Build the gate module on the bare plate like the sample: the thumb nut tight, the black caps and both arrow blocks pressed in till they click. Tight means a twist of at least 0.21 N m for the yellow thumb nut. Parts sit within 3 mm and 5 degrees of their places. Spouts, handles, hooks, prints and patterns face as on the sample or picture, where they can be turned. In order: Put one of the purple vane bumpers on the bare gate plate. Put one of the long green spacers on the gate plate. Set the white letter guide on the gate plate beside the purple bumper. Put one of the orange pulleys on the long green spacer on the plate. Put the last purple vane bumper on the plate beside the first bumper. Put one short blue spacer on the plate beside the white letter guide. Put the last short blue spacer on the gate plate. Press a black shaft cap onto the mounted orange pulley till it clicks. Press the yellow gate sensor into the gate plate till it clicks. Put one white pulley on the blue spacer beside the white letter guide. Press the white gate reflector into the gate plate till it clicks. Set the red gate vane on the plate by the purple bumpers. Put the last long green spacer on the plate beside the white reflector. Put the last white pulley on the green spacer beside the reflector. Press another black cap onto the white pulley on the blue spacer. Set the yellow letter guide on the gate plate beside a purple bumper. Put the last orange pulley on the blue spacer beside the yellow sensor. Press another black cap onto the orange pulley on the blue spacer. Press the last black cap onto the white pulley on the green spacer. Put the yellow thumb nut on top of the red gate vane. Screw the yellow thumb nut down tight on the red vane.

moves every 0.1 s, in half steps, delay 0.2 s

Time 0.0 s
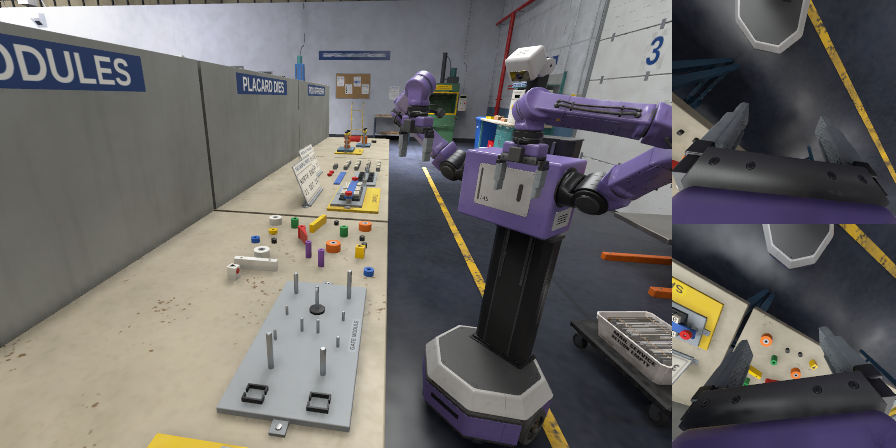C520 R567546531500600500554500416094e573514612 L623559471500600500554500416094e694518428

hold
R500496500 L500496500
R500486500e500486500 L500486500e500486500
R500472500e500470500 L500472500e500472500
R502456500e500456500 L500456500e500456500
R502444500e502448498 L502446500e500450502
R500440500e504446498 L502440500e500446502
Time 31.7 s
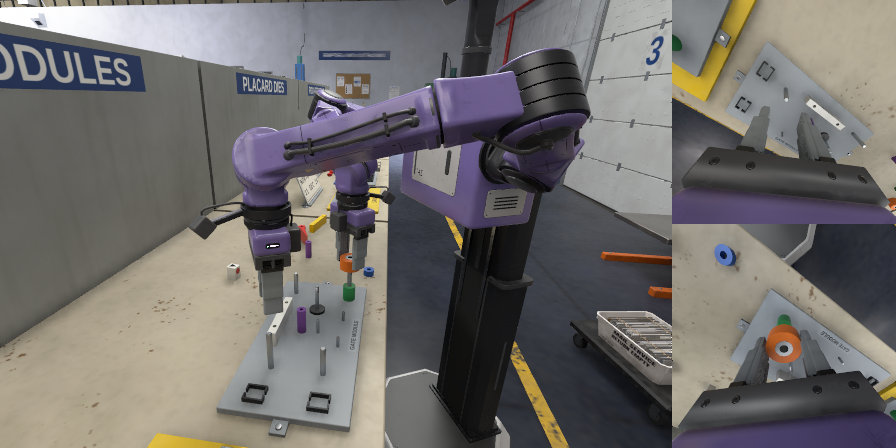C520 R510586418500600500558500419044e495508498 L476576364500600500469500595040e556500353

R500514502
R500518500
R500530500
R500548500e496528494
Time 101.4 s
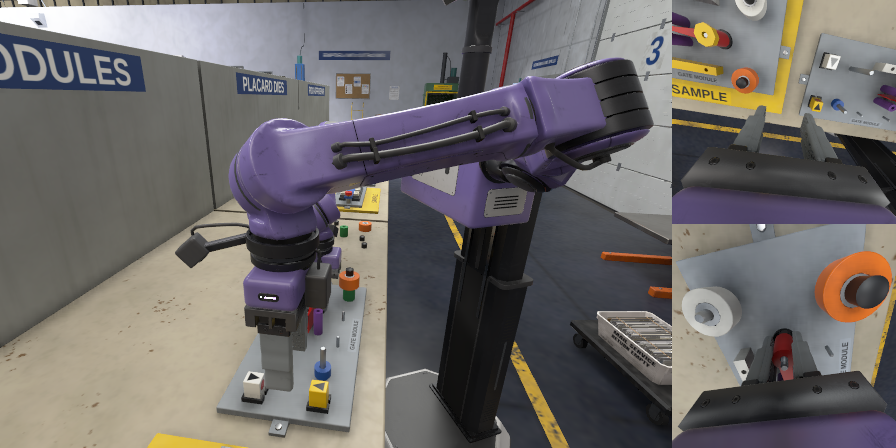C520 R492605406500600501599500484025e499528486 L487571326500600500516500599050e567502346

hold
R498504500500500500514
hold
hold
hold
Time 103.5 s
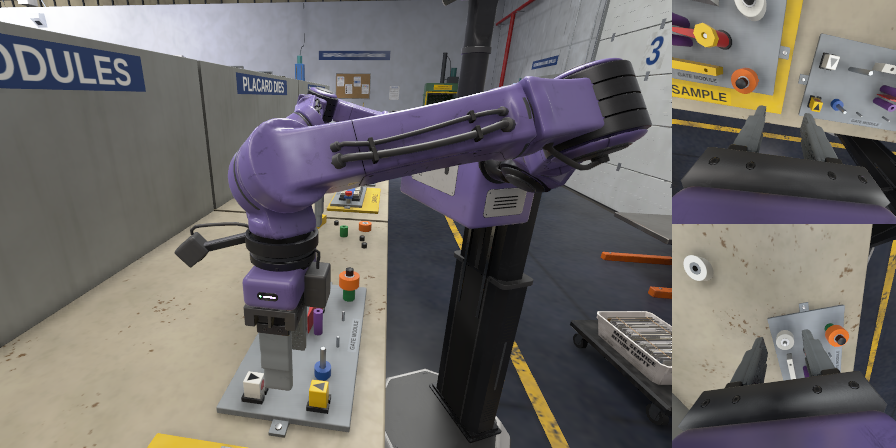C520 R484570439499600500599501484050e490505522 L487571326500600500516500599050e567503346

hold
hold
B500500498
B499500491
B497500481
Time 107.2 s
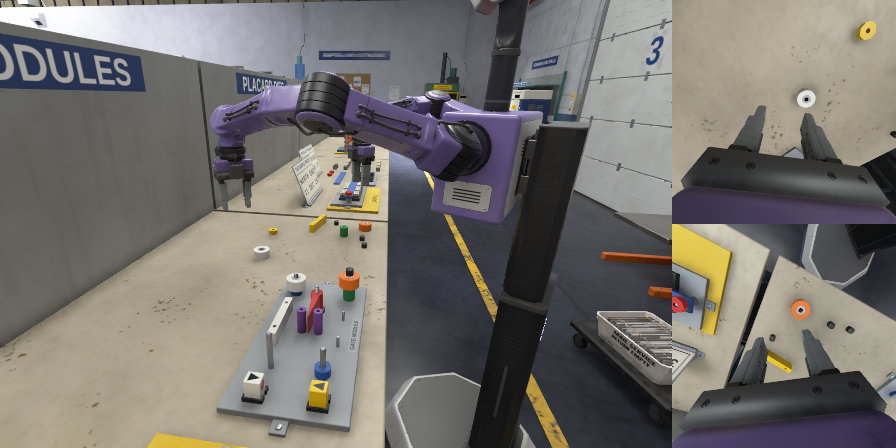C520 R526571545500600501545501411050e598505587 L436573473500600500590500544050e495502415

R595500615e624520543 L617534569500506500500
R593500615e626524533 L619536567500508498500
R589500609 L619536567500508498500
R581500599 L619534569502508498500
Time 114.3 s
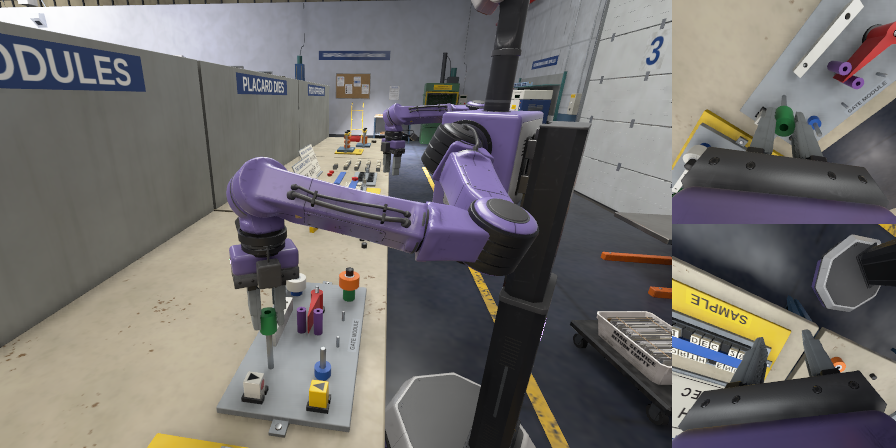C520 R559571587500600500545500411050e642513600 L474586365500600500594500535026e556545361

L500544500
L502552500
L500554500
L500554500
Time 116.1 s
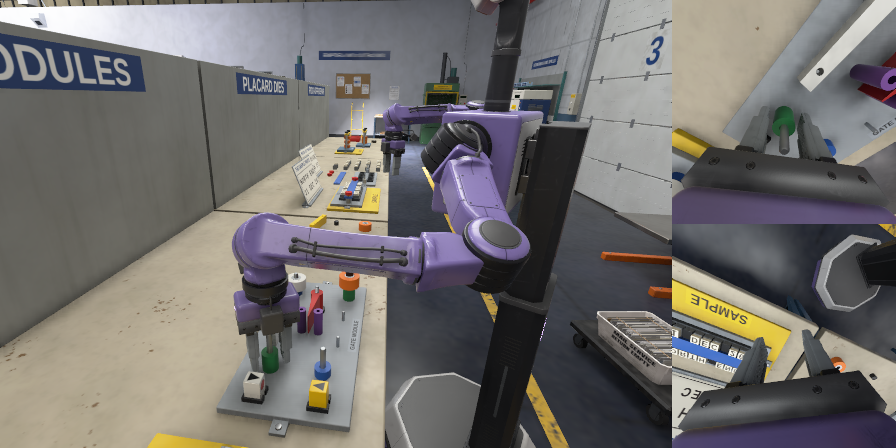C520 R559571587500600500545500411050e642513600 L474605365500600500593500536041e558554364

L500462500
L500432500
L500408508500500500527
L494414542
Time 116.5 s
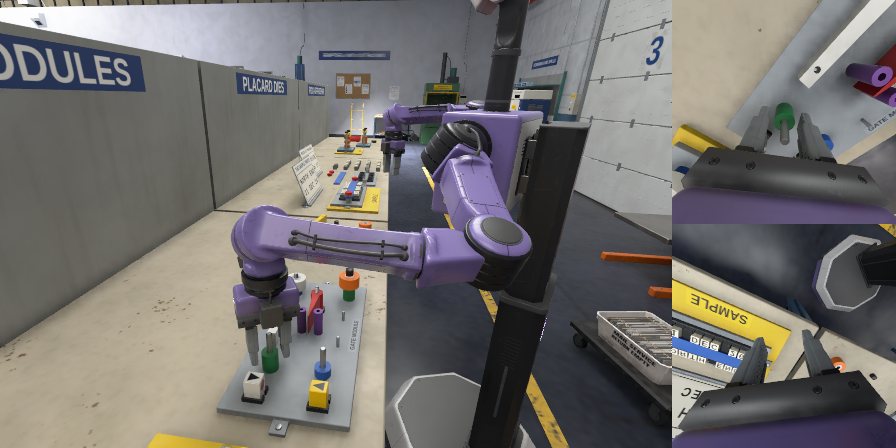C520 R559571587500600500545500411050e642513600 L474601364500600500593500536041e558552364

L485436586
L477464620500502500500
L471482634
L471494638500502500500
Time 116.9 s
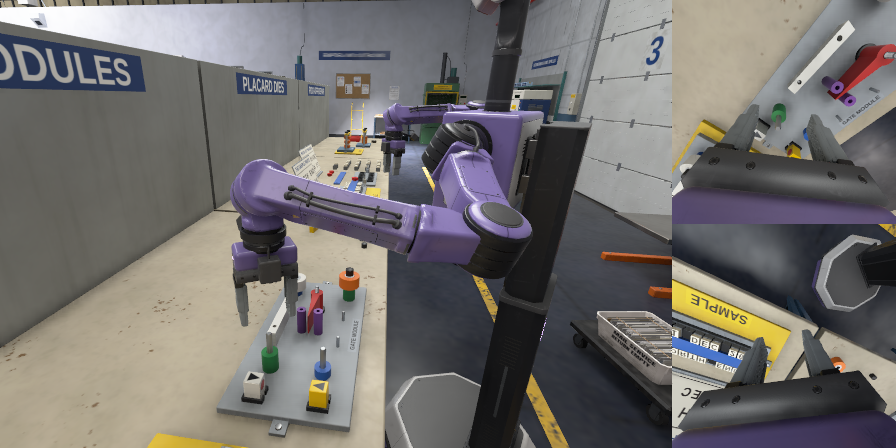C520 R559571587500600500545500411050e642513600 L472586374500600500593500536068e555546362

L473498638500502500500e424500521
L475498640e418498527
L473498640502502500500
L473500640502502500500
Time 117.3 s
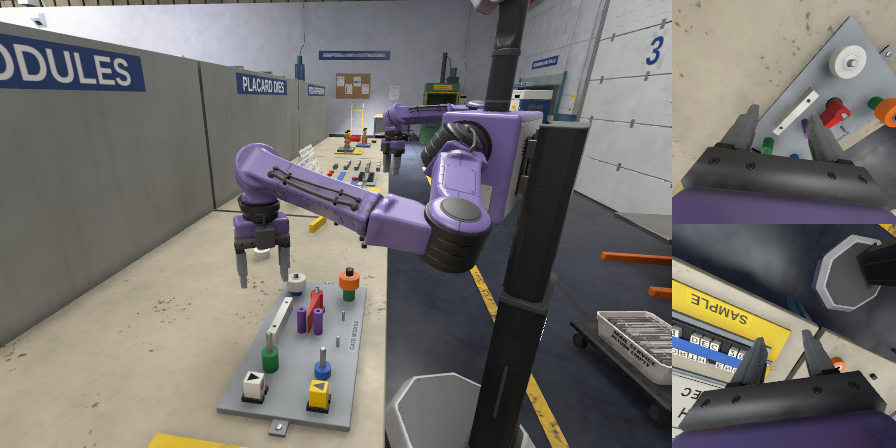C520 R559571587500600500545500411050e642513600 L466585399500600499594501535068e542545364

L471500640502504500500
L473500640
L471498640
L471500638502502502500
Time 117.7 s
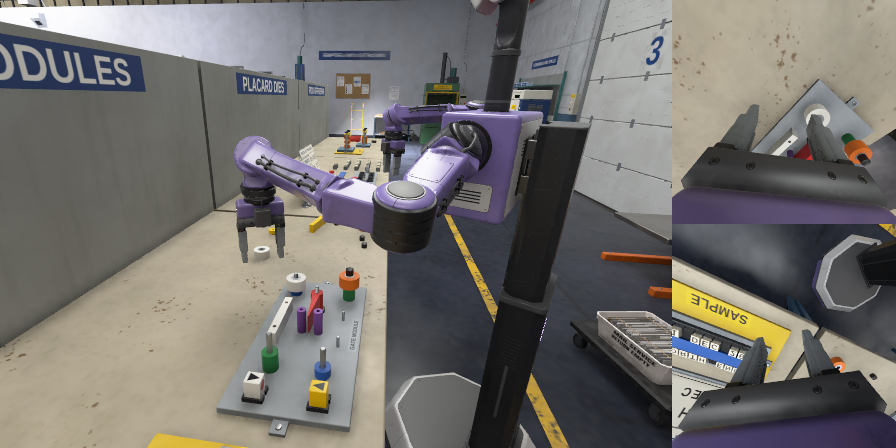C520 R559571587500600500545500411050e642513600 L460585425500600499594500533068e525541370

L471500638
L471506638
L473514640504502500500
L475528630
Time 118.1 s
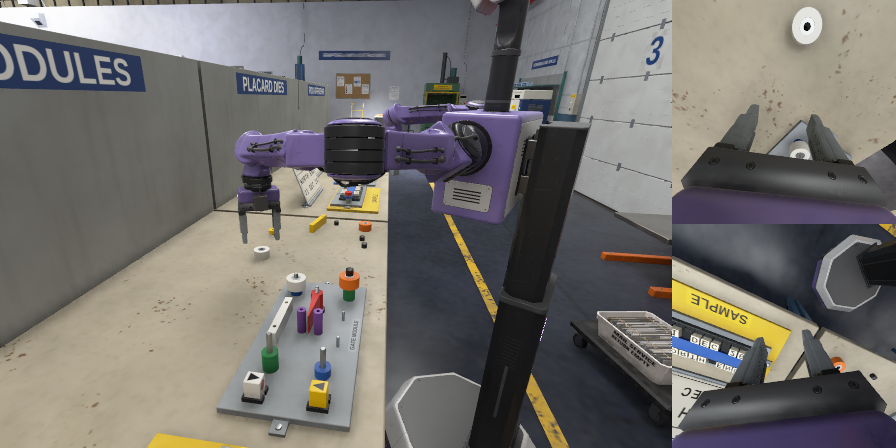C520 R559571587500600500545500411050e642513600 L455585450500600498595500532068e507518384

L477538612
L483544578
L490542544
L496528516
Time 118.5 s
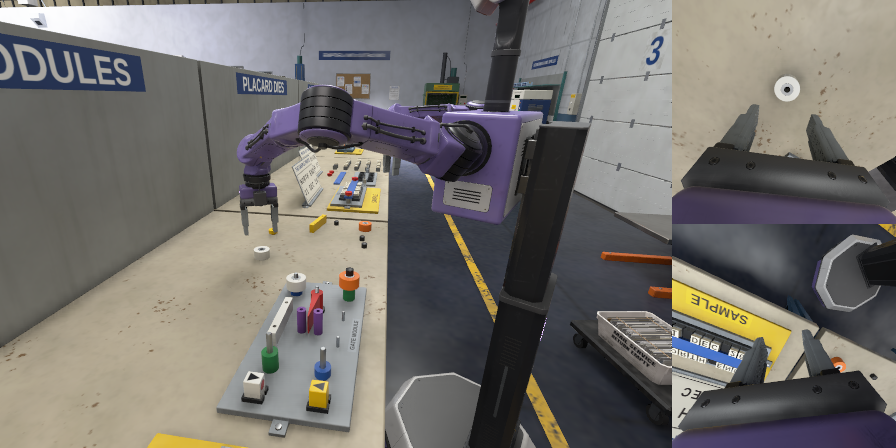C520 R559571587500600500545500411050e642513600 L450590473501600499595500531068e496508406

hold
hold
hold
hold
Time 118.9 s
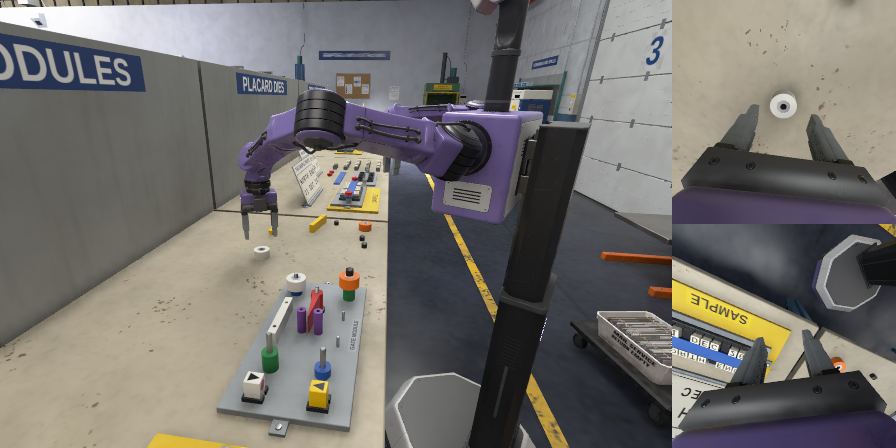C520 R559571587500600500545500411050e642513600 L449595477500600500595500531068e493509413

L500518500
L500538500
L500560500
L498566500
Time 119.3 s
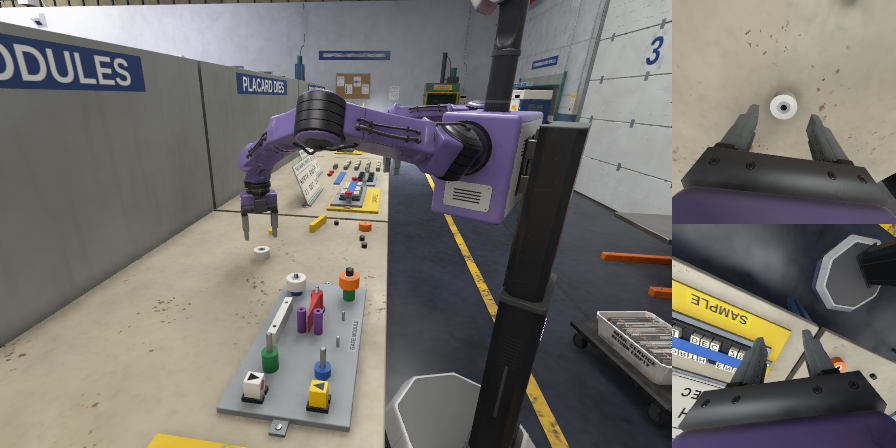C520 R559571587500600500545500411050e642513600 L449597477500600500595500531068e493510412

L498556500
L500536500
L500516500
hold
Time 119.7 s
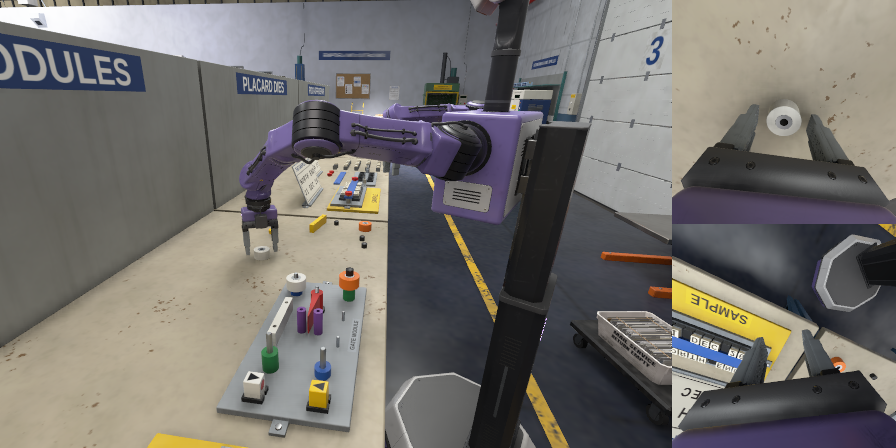C520 R559571587500600500545500411050e642513600 L449608477500600500595500531068e492514415

hold
L500500500500500500460
L500500500500500500460
L500500500500500500460
L500500500
L500500500500500500460
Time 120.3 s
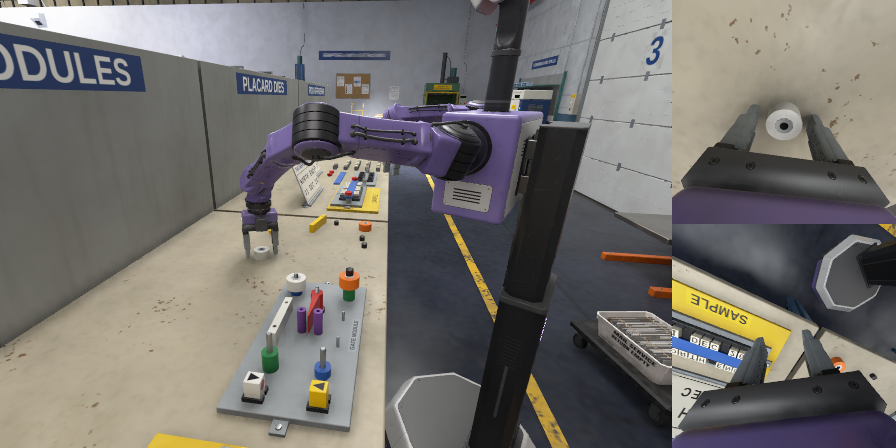C520 R559571587500600500545500411050e642513600 L449609477500600500595500531068e492515416

L500500500500500500490
L500500500500500500490
L500500500500500500490
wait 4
L500484500
L500462498
L502430490
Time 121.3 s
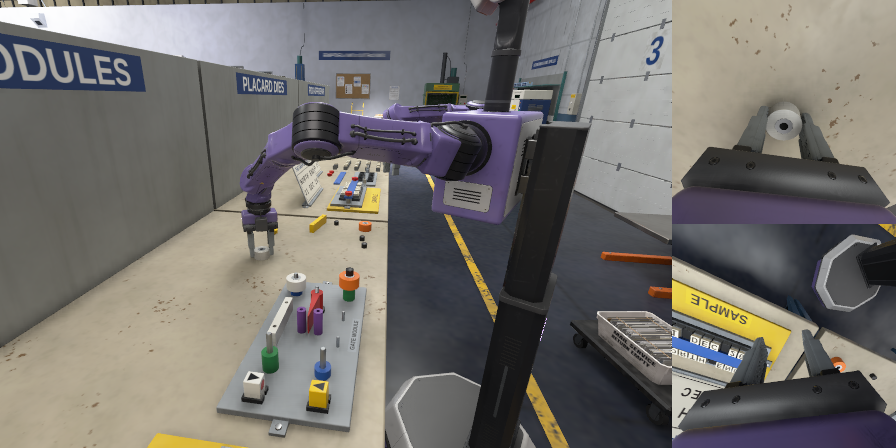C520 R559571587500600500545500411050e642513600 L449609477500600500595500531044e491515416

L506406474
L512398444
L519406414
L523428386498498500500
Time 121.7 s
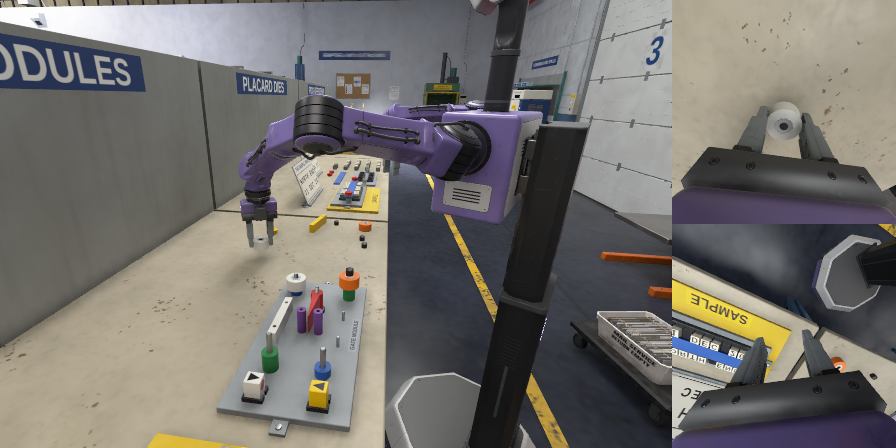C520 R559571587500600500545500411050e642513600 L449598475500600500595500531044e493511411

L525450370e561546374
L527474362498496498500e569592377
L529490362e579636391
L529498364e585654417
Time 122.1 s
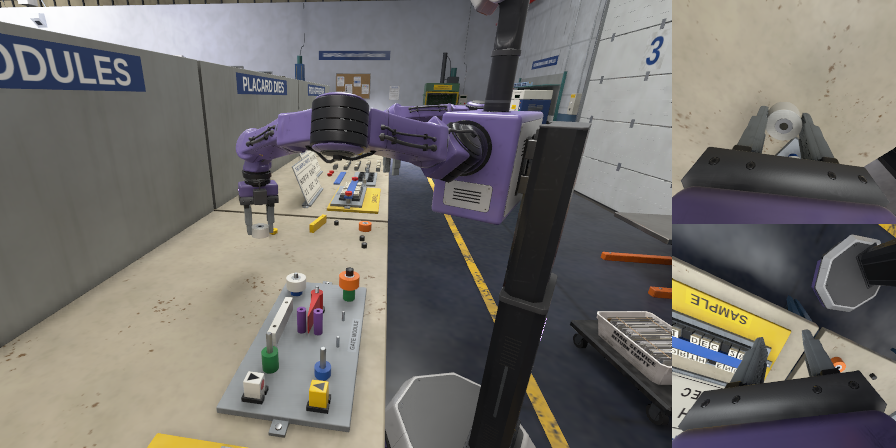C520 R559571587500600500545500411050e642513600 L453584456499600500595501531044e503512390

L531502364e590636439
L531502360498498498500e594598451
L531502356496496498500e594560455
L529500356
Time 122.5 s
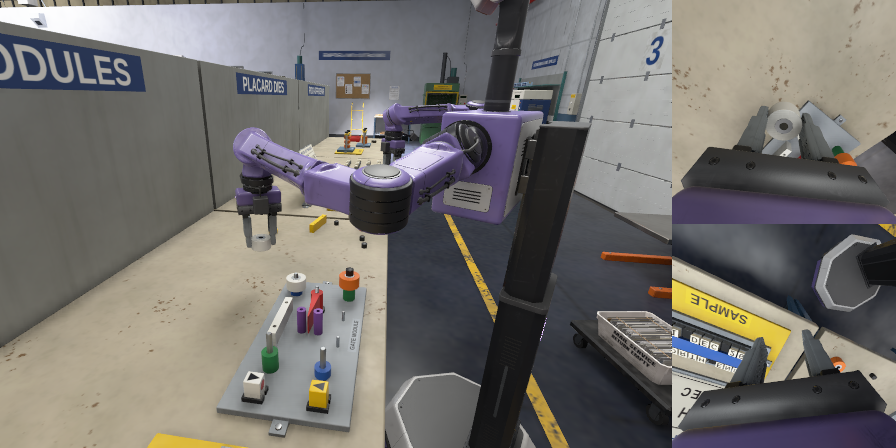C520 R559571587500600500545500411050e642513600 L459582432499600501595500532044e519538374

L527500356
L527500356498498500500
L527500356
L529502358498496500500
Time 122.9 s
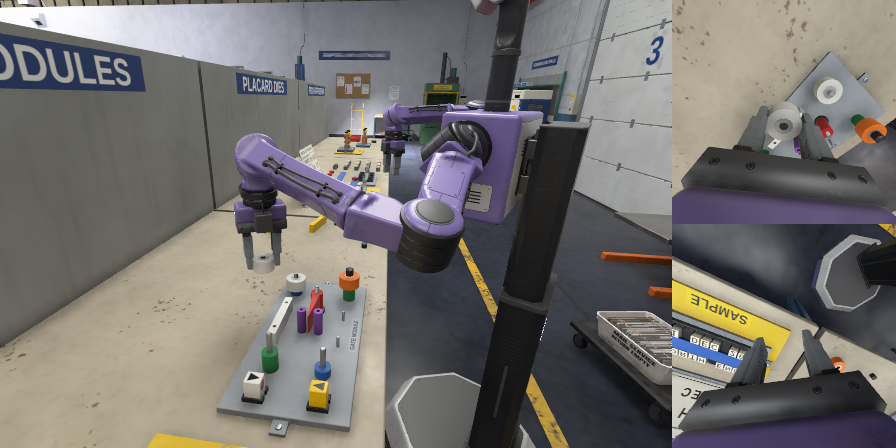C520 R559571587500600500545500411050e642513600 L465582406500600501594500534044e536547367

L529504360
L525506374
L521510396
L513514430
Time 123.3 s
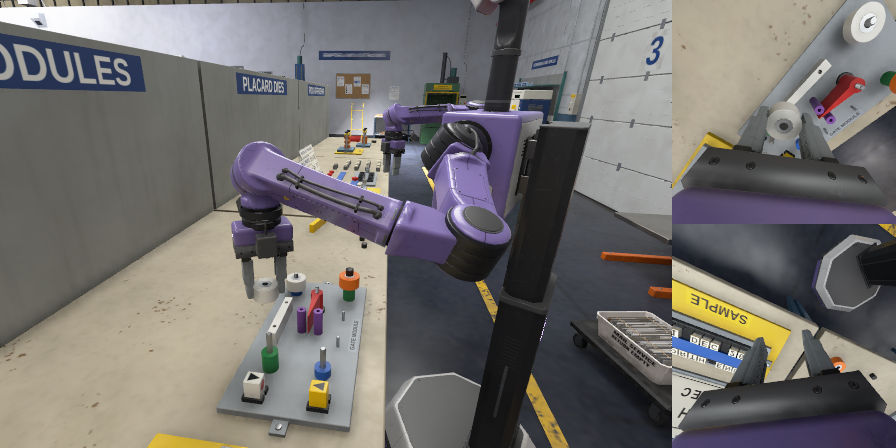C520 R559571587500600500545500411050e642513600 L471583380499600501593500536044e550548363

L508518462
L502514486
L502506496
hold
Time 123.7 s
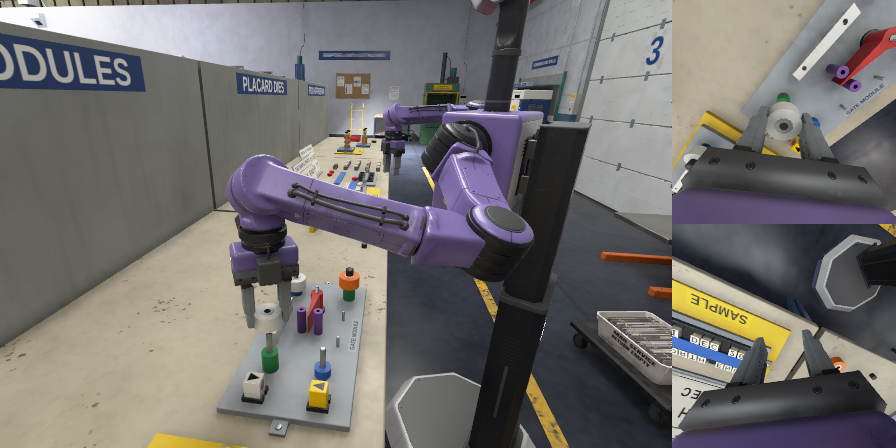C520 R559571587500600500545500411050e642513600 L474585365500600500593500536044e556547362

hold
hold
L500506500
L500512498
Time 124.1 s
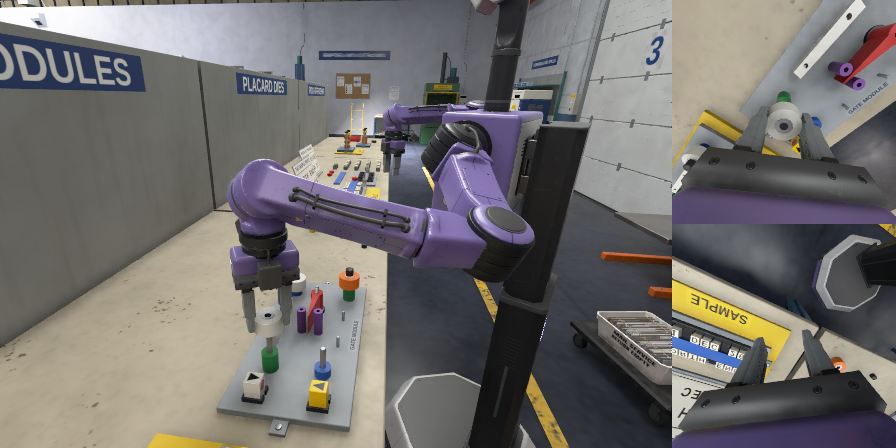C520 R559571587500600500545500411050e642513600 L474586365500600500593500536044e556548362

L500518498
L500524500
L502540500
L500554500e504528510
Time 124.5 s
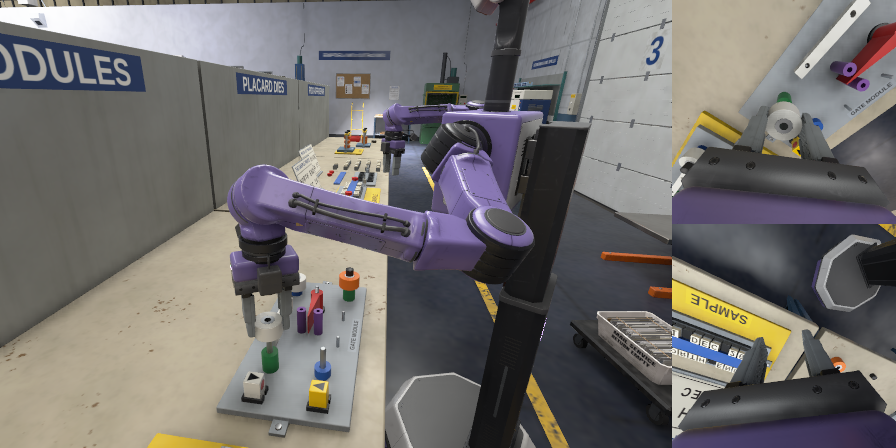C520 R559571587500600500545500411050e642513600 L474589365500600500593500536044e556549362

L500546500e504528510
L500528500
L502512500
hold
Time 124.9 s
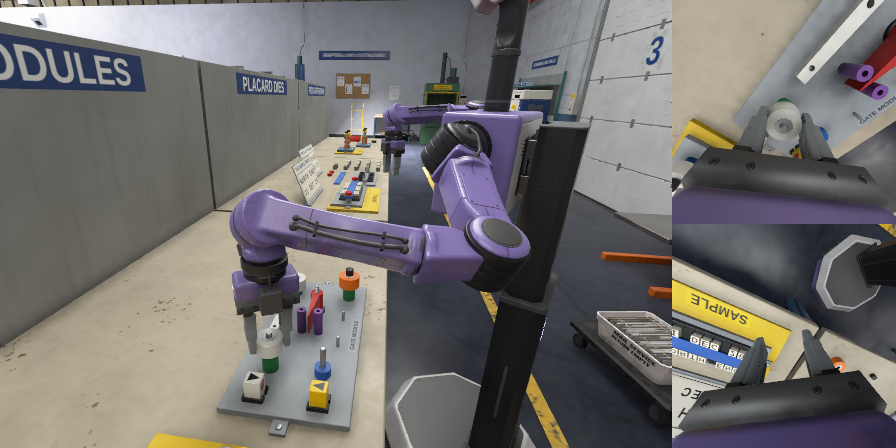C520 R559571587500600500545500411050e642513600 L474597365500600500593500536044e557553364

hold
hold
L500504500500500500515
hold
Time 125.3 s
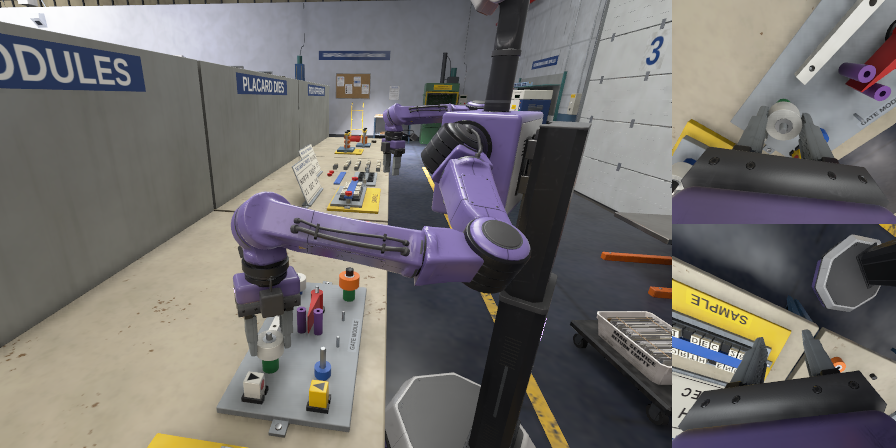C520 R559571587500600500545500411050e642513600 L474597365500600500593500536044e557554364

hold
L500498500
L500494500
L500480500
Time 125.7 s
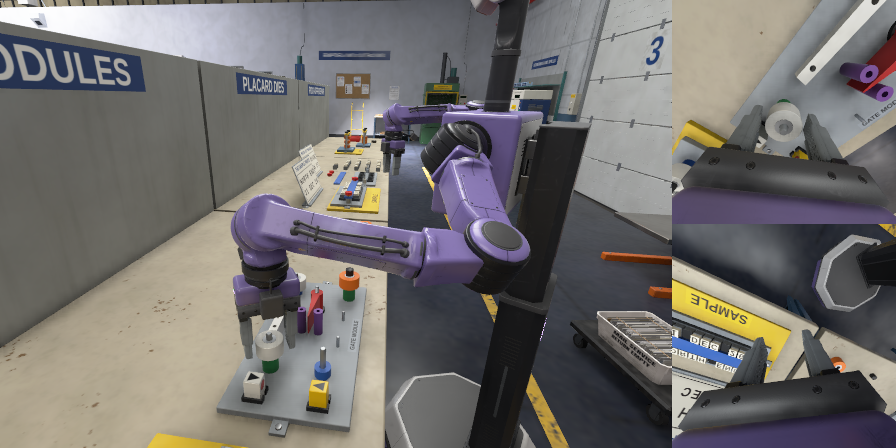C520 R559571587500600500545500411050e642513600 L474598365500600500593500536059e557554364

L500462504
L504444524
L512436552500500498481
L519450590500502498500
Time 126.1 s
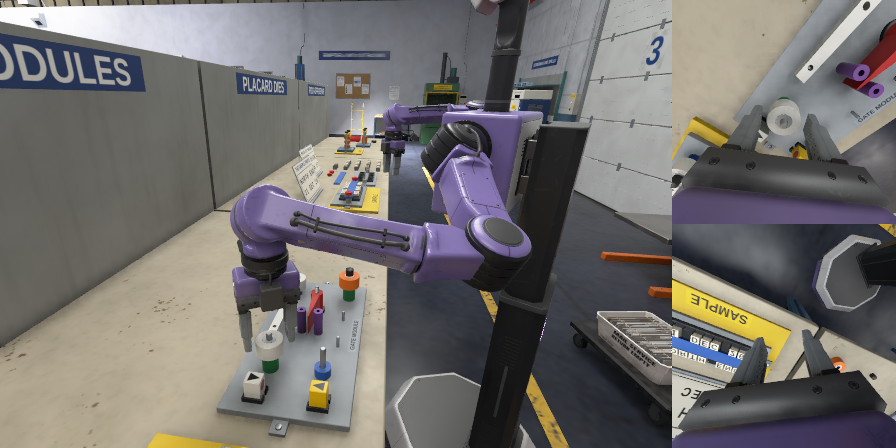C520 R559571587500600500545500411050e642513600 L474594365499600500593501536059e557552364

L525470622498504498500
L527488640498506498500
L529496644498506498500e472512508
L529500644498508498500e458512512
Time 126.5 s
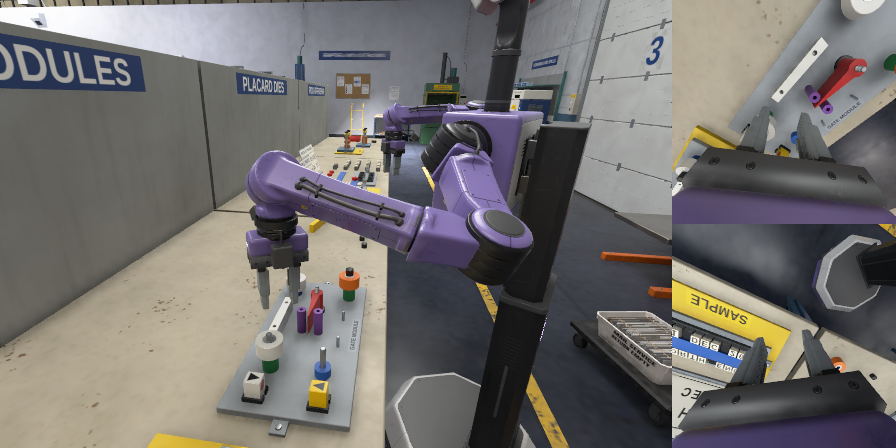C520 R559571587500600500545500411050e642513600 L477585383500600499594501534040e556549362

L529500644498508500500e444508516
L529500646498508498500e430498515
L529500646498508498500e416496523
L529500646498508498500e402488533
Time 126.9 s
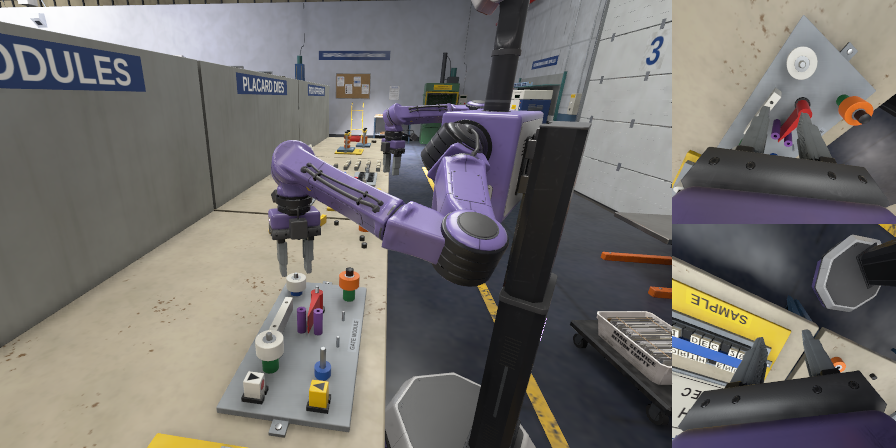C520 R559571587500600500545500411050e642513600 L482585409500600496596501530040e549551364

L529500646498508500500e394478541
L527498642498508500500
L525498636498510500500e382406553
L521498620498508500500e390338559
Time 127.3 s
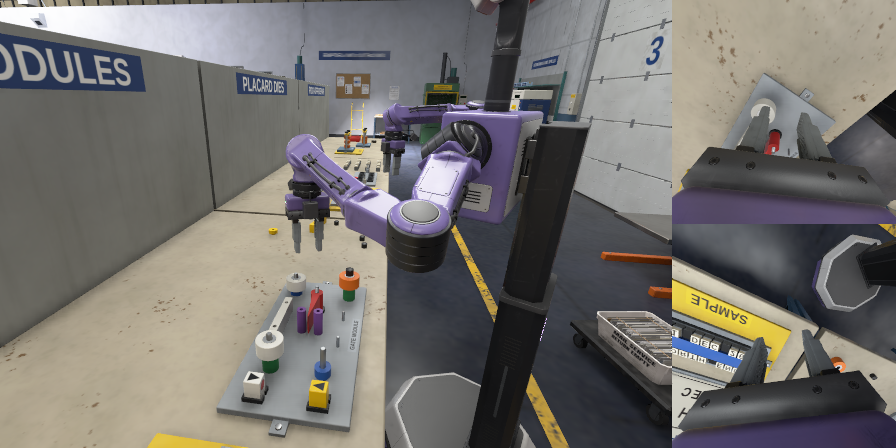C520 R559571587500600500545500411050e642513600 L486585437501600494597500524040e531548369

L519500604e411306573
L519500598500502498500e429330595
L523500614500504498500e437368621
L525500632500508498500
